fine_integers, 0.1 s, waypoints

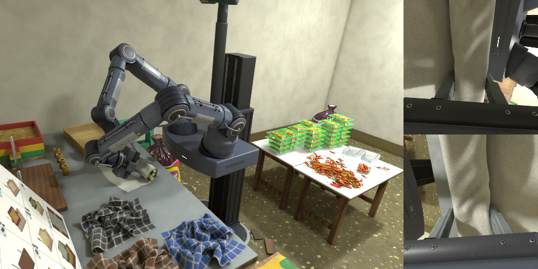R 406 -41 813, -46 -2 -89, 89 3 -46, 60. L 401 108 816, -85 -3 -53, -53 -2 85, 48. Base. Camera 836 997 1390, -57 -72 -39, -80 59 7
40561,-4121,81257,-19276,-19931,4812,5971,40104,10847,81645,16292,-15806,-8734,4772,0,0,0

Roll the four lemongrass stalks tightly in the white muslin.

40561,-4121,80857,-20168,-20861,3323,5969,40127,10846,81647,16283,-15810,-8720,4334,30,30,-4
